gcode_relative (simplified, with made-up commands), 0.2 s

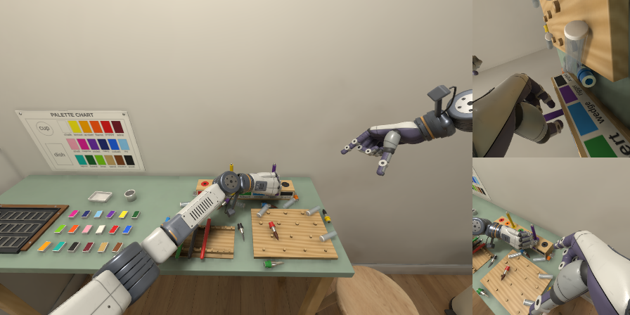R 587 -330 261, -26 56 -79, 95 31 -9, 72, tips 15 -12 123, 15 106 124, 6 44 74, -10 40 66, -21 39 60. L 723 -131 68, 84 -39 -38, 41 91 -3, 13, tips 15 -27 124, 15 -66 125, 7 -44 67, -10 -41 60, -22 -40 54. Base. Camera 139 1 558, 84 1 -55, 1 -100 0

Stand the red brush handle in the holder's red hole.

T1 G91 G1 X0.0 Y0.0 Z0.0 A0.0 B0.0 C0.0 S71.9
T2 G91 G1 X-6.3 Y3.9 Z2.6 A0.5 B1.5 C0.5 S11.6
T2 M100 (thumb) 0.5 -1.1 0.0
T2 M100 (index) -0.8 2.1 -0.1
T2 M100 (middle) -1.0 -1.1 0.8
